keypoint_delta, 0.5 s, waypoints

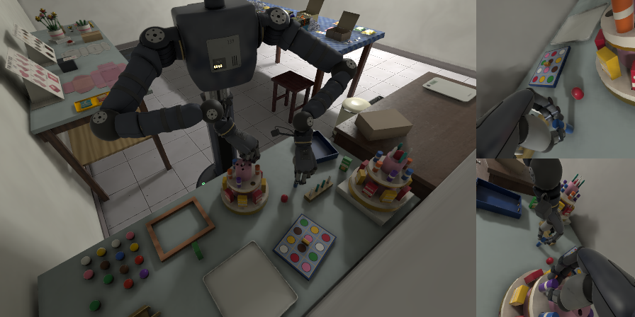R 6 577 543, 1 100 -2, 96 -2 -29, 9, tips 15 35 125, 23 60 125, 6 58 126, -10 43 56, -22 41 51. L 198 689 533, 0 100 0, -4 0 100, 9, tips 15 -36 124, 24 -61 125, 6 -59 125, -10 -40 60, -21 -40 54. Base. Camera 740, -4 73 69, 100 5 0

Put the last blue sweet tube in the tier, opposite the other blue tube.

R500504500494500502506500498t500496500i500505500m500504500r500499500l501499501 L500486500500500491500500509t501488496i499506498m500505498r500499497l500499497 B500500500
